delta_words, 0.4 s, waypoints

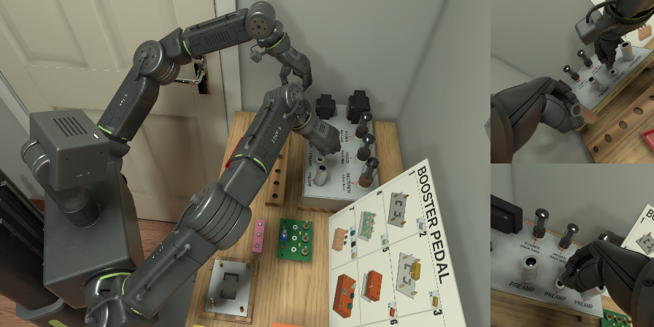R 173 678 593, 7 97 24, 94 1 -35, 14, tips 12 27 105, 20 52 105, 4 53 106, -8 36 47, -18 35 43. L 109 614 740, 0 100 0, -97 0 26, 19, tips 13 -21 104, 20 -53 106, 5 -51 105, -8 -36 47, -18 -35 43. Base. Camera 809, -3 78 62, 100 4 0

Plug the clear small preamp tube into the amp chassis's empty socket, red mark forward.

R left 1 down 4 away 1 tipnear 2 close 14t500510497i499494498m500494498r500500500l500500500 L close 16t502490498i498510497m500501500r500500500l501501501 B500500500
